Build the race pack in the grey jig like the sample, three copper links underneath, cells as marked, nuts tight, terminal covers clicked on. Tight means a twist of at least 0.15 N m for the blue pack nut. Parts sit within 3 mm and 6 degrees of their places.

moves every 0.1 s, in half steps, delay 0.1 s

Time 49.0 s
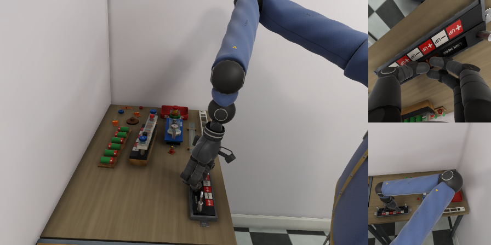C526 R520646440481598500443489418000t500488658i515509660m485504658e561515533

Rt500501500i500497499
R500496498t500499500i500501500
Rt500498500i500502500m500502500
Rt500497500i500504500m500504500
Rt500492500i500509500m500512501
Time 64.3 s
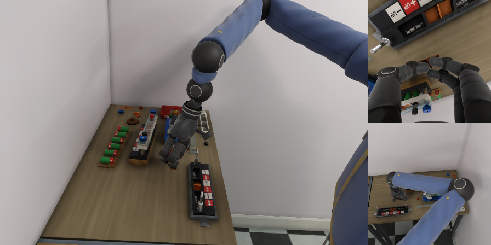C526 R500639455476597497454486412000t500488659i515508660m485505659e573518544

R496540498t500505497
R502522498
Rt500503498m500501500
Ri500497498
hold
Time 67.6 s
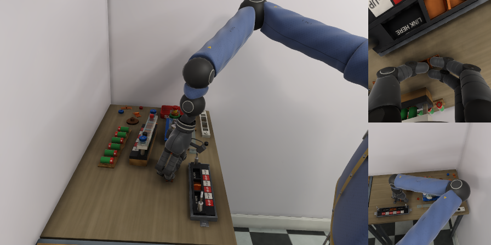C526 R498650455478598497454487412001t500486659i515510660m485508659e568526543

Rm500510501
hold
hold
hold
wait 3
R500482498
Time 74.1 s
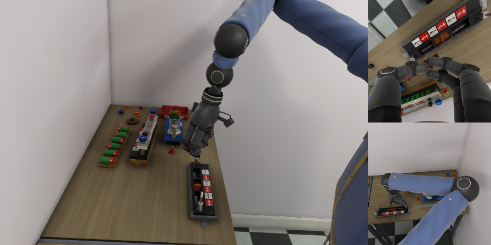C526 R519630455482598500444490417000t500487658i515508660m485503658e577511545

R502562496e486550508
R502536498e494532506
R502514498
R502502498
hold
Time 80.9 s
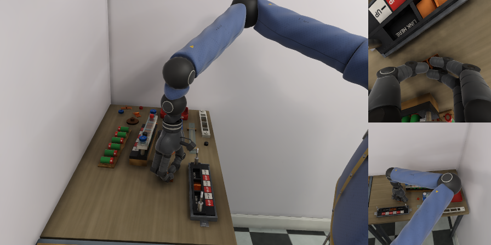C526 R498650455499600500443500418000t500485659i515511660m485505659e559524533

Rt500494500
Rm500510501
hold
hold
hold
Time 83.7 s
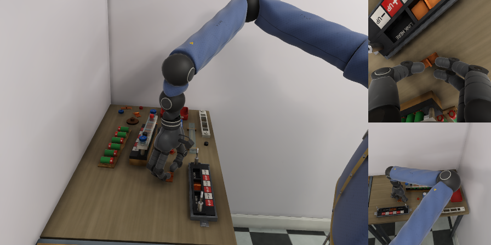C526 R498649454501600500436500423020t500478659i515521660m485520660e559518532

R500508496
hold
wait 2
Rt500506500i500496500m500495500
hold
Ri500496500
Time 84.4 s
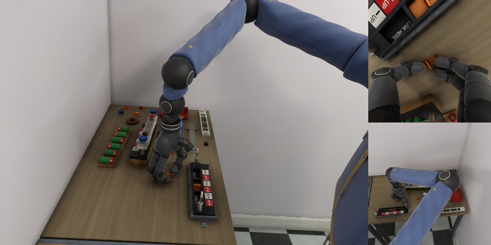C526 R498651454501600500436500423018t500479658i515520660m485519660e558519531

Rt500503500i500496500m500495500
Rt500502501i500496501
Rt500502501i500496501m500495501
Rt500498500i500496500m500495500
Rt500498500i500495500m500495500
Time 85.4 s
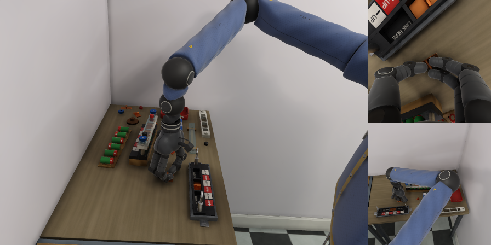C526 R498651454501600500436500423000t500485658i515508659m485507660e558519531

Ri500498499
Ri500497499
Rt500504499m500498500
hold
Ri500496499
Rt500504498i500495498
R500494498
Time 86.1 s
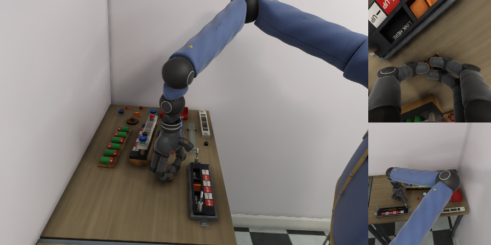C526 R498651454501600500436500423000t500488658i515509660m485503659e558519531

R500486498
R506468496
R514448496
R528426498502500504500
R546408499502496508500e552440525
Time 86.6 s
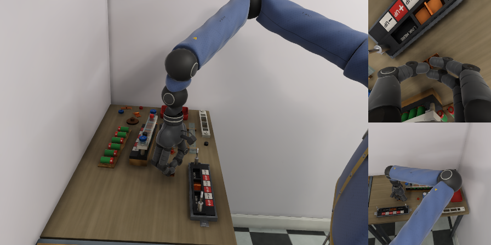C526 R501640454499600500436500423000t500488658i515509660m485503659e563513533

R556402499500494512500e566436531
R556410497500492514500e567444533
R552436499500492514500
R548468499500492510500
R538504499500494508500
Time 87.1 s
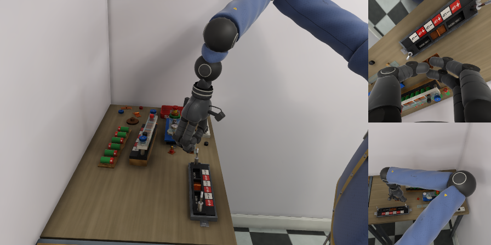C526 R515621455486599500442492419000t500488658i515509660m485503659e579499541

R526538496502496508500
R516566496502496506500e488546514
R508582496e478558510
R504576498e480556510
R502552498
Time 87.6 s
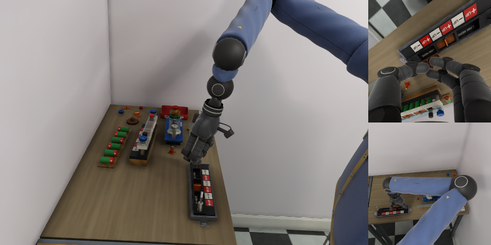C526 R519638455482598500445490417000t500488658i515509660m485503659e575511544

R502524498
R502508496
R502500496
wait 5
R502498498
R502502498498504502500
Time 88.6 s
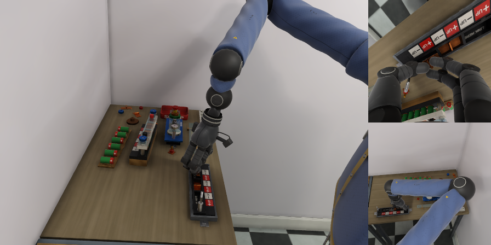C526 R519642455482598500445490417000t500488658i515509660m485503659e574514544

R502506498
R502506498
R502504498
R504502498
R506502498
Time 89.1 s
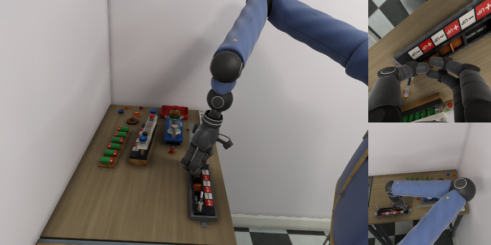C526 R520644455481598500444489418000t500488658i515509660m485503659e574516545

R506502498
R504502498
R502502498
R500504496
R500504496
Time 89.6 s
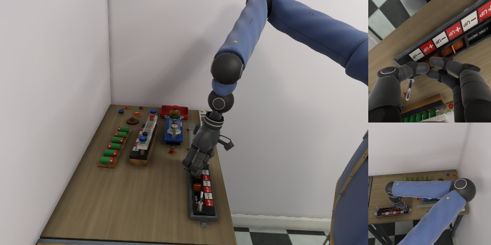C526 R520645455481598500443489418000t500488658i515509660m485503659e574517545

R502496498
hold
hold
hold
hold
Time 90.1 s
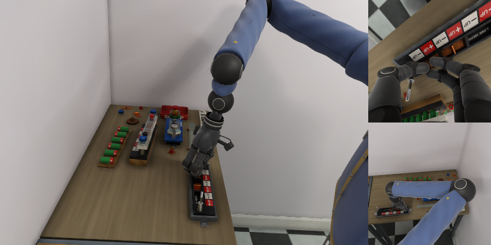C526 R520645455481598500444489418000t500488658i515509660m485503659e574517545

hold
hold
R500500496
R500502496
R500498498
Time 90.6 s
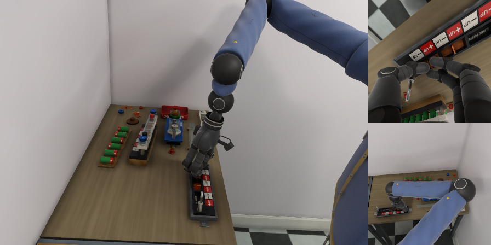C526 R520645455481598500444489418000t500488658i515509660m485503659e574517545

hold
hold
hold
R502498496
hold
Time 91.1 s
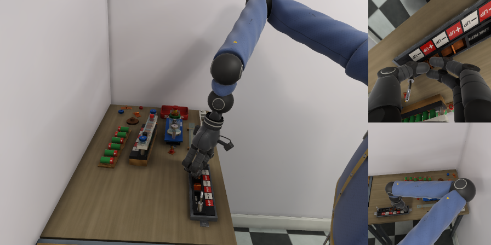C526 R520645455481598499443489418000t500488658i515509660m485503659e574517545

hold
hold
R500498498502500496500
R500496496502500490500
R500496496502500486500
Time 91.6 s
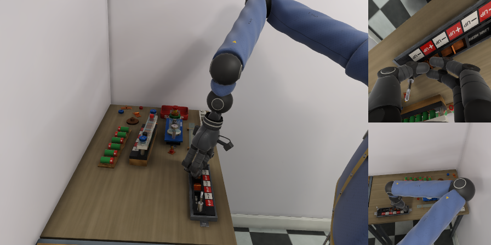C526 R520645455483599500443490418000t500488658i515509660m485503659e573517545

R500496496502500486500
hold
R500498498500500498500
R500500498
hold
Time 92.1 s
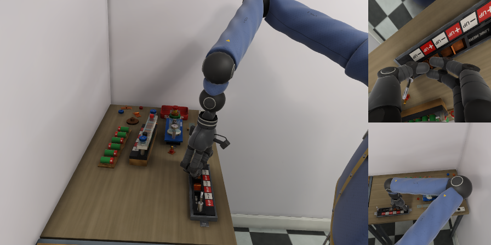C526 R520645454491600501443495418000t500488658i515509660m485503659e571516542

R500500496
R500500498
R500500498
hold
hold
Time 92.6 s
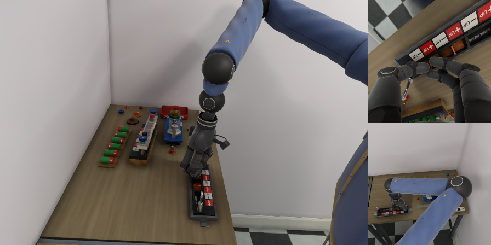C526 R520645454491600501443495418000t500488658i515509660m485503659e570516542

Rt500503499i500496499
R500496498t500501500i500499500
Rt500499500i500501500m500501500
Rt500497500i500503500m500503500
R502498496t500496500i500504500m500504500
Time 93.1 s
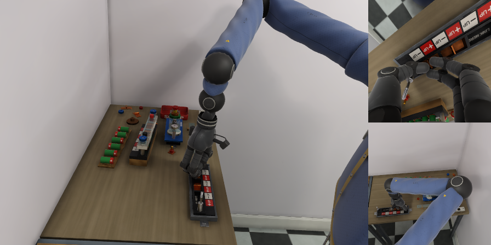C526 R520645454491600501443495418000t500487659i515509660m485504659e571516542

Rt500492500i500509500m500513501
Rt500495500m500512501
R500498498m500510501
hold
R500490498t500497500i500503500m500505501
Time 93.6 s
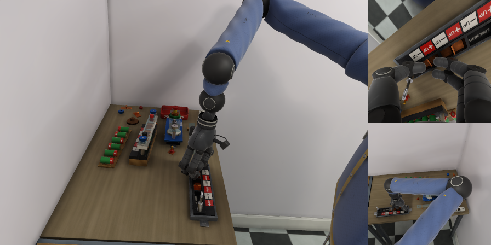C526 R520645454491600501443495418015t500481659i515518660m485517660e570516542

R500478498m500503500
R500454498t500498500
R500424500m500501500e528450502
R496404508e540436505
R488400520500500498500e548440511
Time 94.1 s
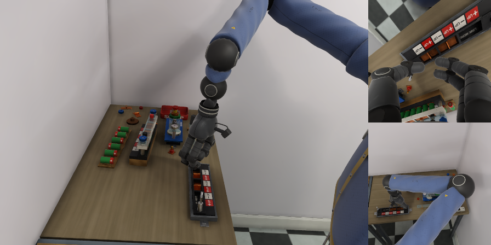C526 R520630455490600501443495418020t500478658i515520660m485520660e576505542

R475408540e552454517
R463426561e552470523
R453450579500498498500e548486525
R447474591500492500500e540504527
R442490599500486500500e532510525
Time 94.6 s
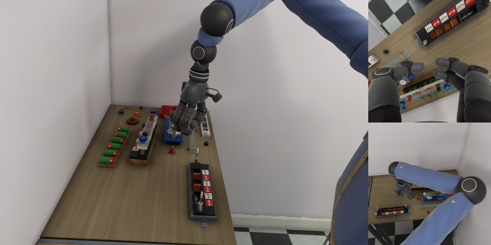C526 R509613474492600499445495416020t500478658i515520660m485520660e590498548

R440496603502484500500
R440498601502482500500
R440500601502482500500e510514512
R440500603502480500500e502510506
R440500603500480502500e496510502
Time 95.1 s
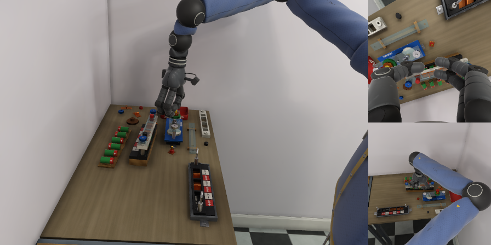C526 R492613504493600497461495408020t500478658i515520660m485520660e593500551

R440500603500480502500e488510498
R440500603502480502500e480510494
R440500603502480502500e470512488
R440502603502480500500e462516483
R440502603502482500500e454516477
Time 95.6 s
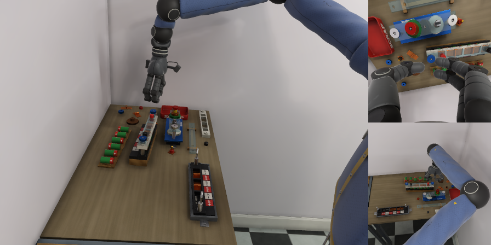C526 R476614534494600495479493402020t500478659i515520660m485520660e588503549

R438500601502484502500e446516471
R440504601502488502500e439524467
R440512601502492502500e427534461
R445528591
R453548577
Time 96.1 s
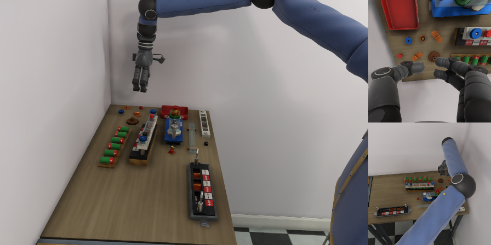C526 R460617562494600493489492401020t500478659i515520660m485520660e571509540

R463566557e436584475
R475580536e452592487
R490574518
R496552502
R500526496
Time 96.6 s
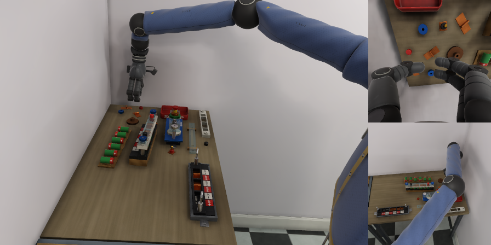C526 R454634573494600493489493401020t500478659i515520660m485520660e562525537

hold
hold
hold
hold
hold
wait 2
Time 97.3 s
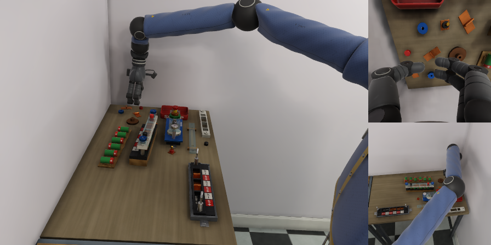C526 R454637572493600494489494401020t500478659i515520660m485520660e562527538

hold
R502496496
hold
R502496496
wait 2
R502510490498498500500
R502524484494494500500
R502542486490494500500
R502552488488494500500
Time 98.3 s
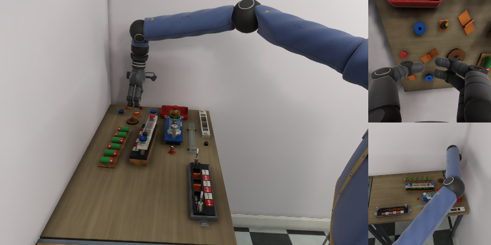C526 R454642570494599490492489401020t500478659i515520660m485520660e561531538

R502548492
R502530496
R504512496
hold
hold
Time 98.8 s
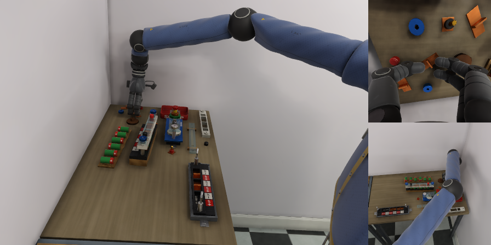C526 R454650569494599487494486401019t500479658i515520660m485520660e560536538

hold
Rt500504501i500495500m500495500
hold
R502498496i500495500m500495500
Rt500502501i500495500m500495500
Rt500502501i500495500m500495500
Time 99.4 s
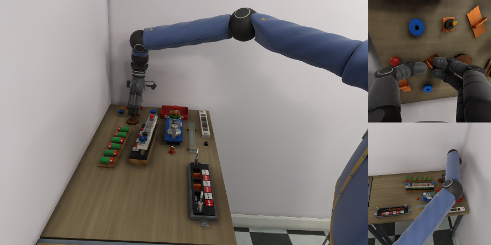C526 R454650570494599487494486401009t500483658i515515660m485515660e560536538

Rt500502501i500495500m500495500
Rt500503501i500495500m500495500
Rt500503501i500495500m500495500
Rt500504501
Rt500499501i500499500m500499500
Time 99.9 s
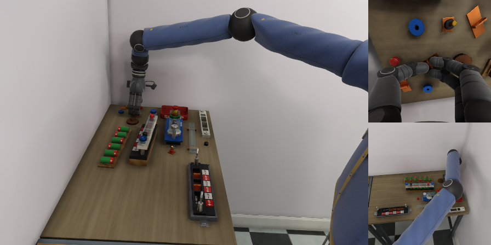C526 R454650570494599487494486401000t500488659i515509661m485507660e560536538

Rt500500499i500498498m500499499
Rt500502498i500496497m500498498
Rt500503498i500496497
Rm500498499
Rt500504498i500495497m500498499
R502494498i500495498
R502486498
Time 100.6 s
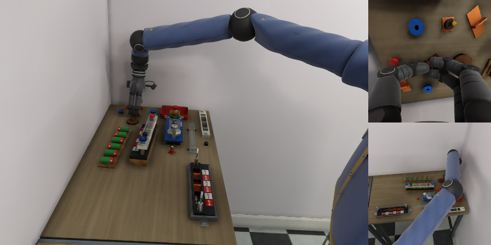C526 R454650570494599487494486401000t500488658i515508660m485504658e560536538

R500468496500496500500m500499500
R502448496500492500500
R504426492502486500500
R508406486502476500500
R515396468502470500500
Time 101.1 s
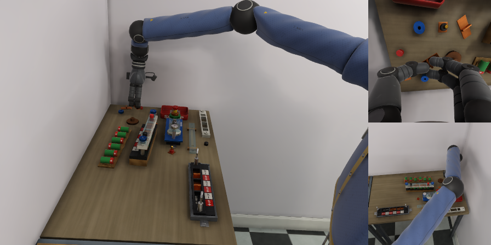C526 R454634568495599487506487401000t500488658i515508661m485504658e561525537

R527400444504466498500
R539420423504462498500
R548446405502458498500
R552468395500456496500
R552484391500454496500
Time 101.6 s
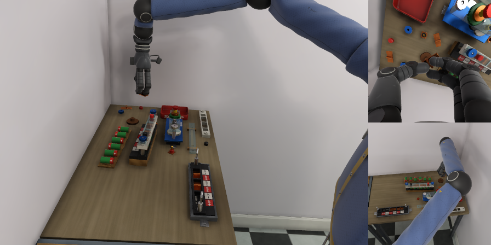C526 R465616547500599490542491410000t500488658i515508661m485504658e573504539

R554492389500452496500
R554492387500452496500
R552490385498450496500e508466486
R554492385498448496500e502466482
R554492387498448496500e498468480
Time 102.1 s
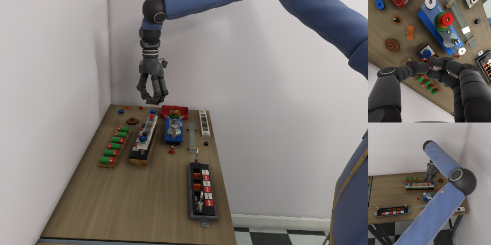C526 R478614520506600492575491434000t500488658i515508661m485504658e578495538

R552492387496446496500e492472476
R552492387494446494500e490474474
R554492387494446494500e486476470
R554492387494446494500t500504498i500494497e483476468
R552492387494448494500e479478464
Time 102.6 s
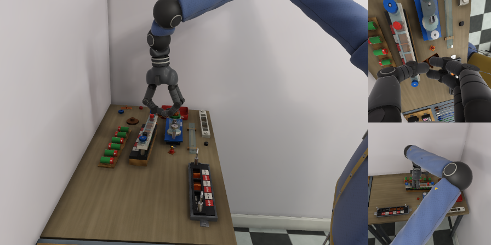C526 R494612486513599495598486485000t500488658i515508661m485504658e577483530

R552490387492448494500e479478462
R552492385492448494500e477480460
R552492387492450494500e473482458
R552492387492452494500e471484456
R552492387490454494500e471488454
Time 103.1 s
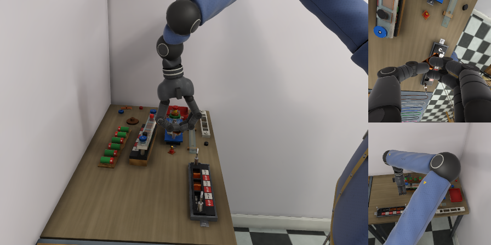C526 R508610455520598498592482534000t500488658i515508661m485504658e571476517

R552496387490454492500e469492453
R550510389490456492500e459502451
R548530393490460494500e451516453
R541560411490462494500e443536459
R529588434490464494500e435556465
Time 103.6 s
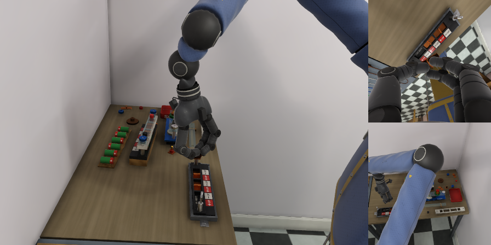C526 R522617427526597500570481569000t500488658i515508661m485504658e559477503

R519600460490470494500e438566475
R508594480492476496500
R502574492494484498500
R502548496498492500500
R502526498500498502500
